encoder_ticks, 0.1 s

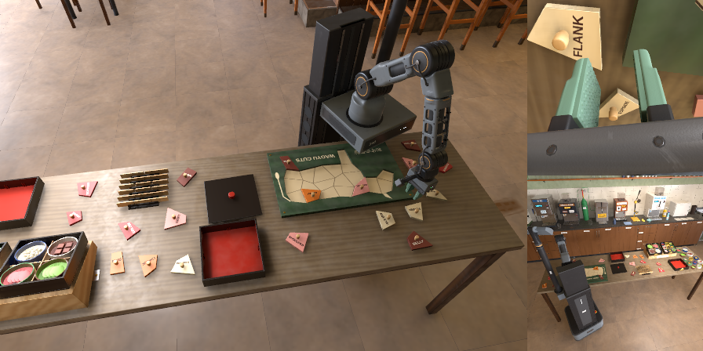R joints 7 36 120 -1 23 86, 437 -49 66, 0 -1 -100, -100 3 0, 32. Torso joints 564. Base. Camera 843 -962 1148, -55 32 -77, 51 86 0
2129,2462,3418,2034,2313,3023,32,564,0,0,2048

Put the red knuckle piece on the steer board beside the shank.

2017,2464,3414,2047,2314,3136,32,564,0,0,2048
